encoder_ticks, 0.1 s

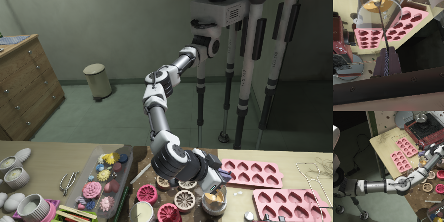R joints -11 86 -83 53 128 -100 -94, 621 457 143, -68 19 -71, -28 -96 1, 5. Torso joints 543. Camera 930 678 682, -42 -67 -61, -79 60 -11
1918,3030,1105,2654,3501,916,981,5,543

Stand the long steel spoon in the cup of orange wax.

1918,3018,1103,2655,3491,922,976,0,543
